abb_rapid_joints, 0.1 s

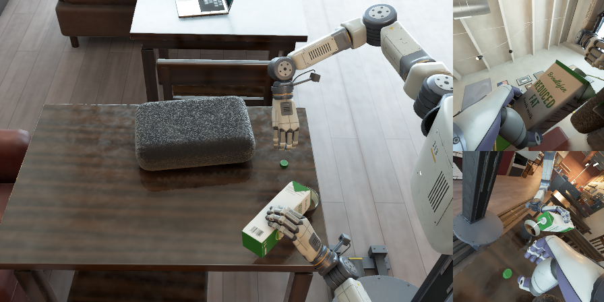R joints 92 81 -107 104 125 -69 -87, 405 -352 118, 0 0 -100, -14 99 0, 38, tips 15 21 124, 21 73 125, 4 73 125, -13 74 121, -28 76 109. L joints 28 29 -84 102 -101 -59 122, 468 -52 122, 86 -49 -16, -12 13 -99, 61, tips 16 -6 124, 21 -81 125, 4 -82 125, -12 -82 122, -27 -80 109. Torso joints 652. Camera 625 701 1209, -2 -68 -74, -100 1 2
T_ROB_R: MoveAbsJ [91.5,80.7,-107.1,103.7,125.1,-68.9,-87.2], vmax, fine, tool0;
T_ROB_R: g_MoveTo 37.6;
T_ROB_R: Set_thumb [15.3,20.6,124.0];
T_ROB_R: Set_index [21.1,73.1,125.0];
T_ROB_R: Set_middle [3.8,73.3,125.0];
T_ROB_R: Set_ring [-12.6,73.7,121.3];
T_ROB_R: Set_little [-27.9,76.0,109.4];
T_ROB_L: MoveAbsJ [28.2,28.5,-84.1,102.4,-100.8,-58.6,121.7], vmax, fine, tool0;
T_ROB_L: g_MoveTo 61.0;
T_ROB_L: Set_thumb [15.8,-5.6,124.1];
T_ROB_L: Set_index [20.6,-81.4,125.1];
T_ROB_L: Set_middle [4.1,-81.7,124.9];
T_ROB_L: Set_ring [-12.2,-81.6,121.8];
T_ROB_L: Set_little [-27.3,-80.1,108.7];
Set_torso [651.8];

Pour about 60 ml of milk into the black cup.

T_ROB_R: MoveAbsJ [91.5,80.8,-107.1,103.8,125.0,-68.8,-87.2], vmax, fine, tool0;
T_ROB_R: g_MoveTo 38.0;
T_ROB_R: Set_thumb [15.4,20.7,124.0];
T_ROB_R: Set_index [21.2,73.0,125.0];
T_ROB_R: Set_middle [3.8,73.4,125.0];
T_ROB_R: Set_ring [-12.6,73.8,121.3];
T_ROB_R: Set_little [-27.9,76.1,109.4];
T_ROB_L: MoveAbsJ [28.1,28.5,-84.0,102.6,-100.7,-58.5,121.6], vmax, fine, tool0;
T_ROB_L: g_MoveTo 46.3;
T_ROB_L: Set_thumb [16.9,-35.1,120.1];
T_ROB_L: Set_index [20.4,-68.1,123.4];
T_ROB_L: Set_middle [4.2,-75.8,123.9];
T_ROB_L: Set_ring [-12.1,-79.5,121.7];
T_ROB_L: Set_little [-27.5,-78.2,108.8];
